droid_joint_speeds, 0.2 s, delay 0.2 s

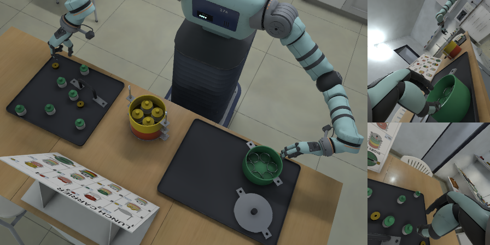R joints 114 97 -93 112 -138 94 -125, 551 -405 204, 0 1 -100, 75 -66 0, 17, tips 13 19 105, 13 60 106, 6 37 62. L joints 19 60 20 79 147 -96 -41, 507 441 91, 27 -43 -86, -46 73 -51, 27, tips 13 -20 104, 18 -59 105, 4 -59 105. Torso joints 136. Base. Camera 1118 222 1125, -48 -13 -87, -40 91 8

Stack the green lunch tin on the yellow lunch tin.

[-0.49, -0.02, -0.11, -0.10, -0.07, -0.66, 0.41, 0.78, 0.000, 0.000, 0.000, 0.000, 0.000, 0.000, 0.000, 0.000, 0.000, 0.00, 0.00, 0.00, 0.00, 0.00, 0.00, 0.00, 0.67, 0.000, 0.000, 0.000, 0.000, 0.000, 0.000, 0.000, 0.000, 0.000, 0.000, 0.000, 0.000, 0.00]
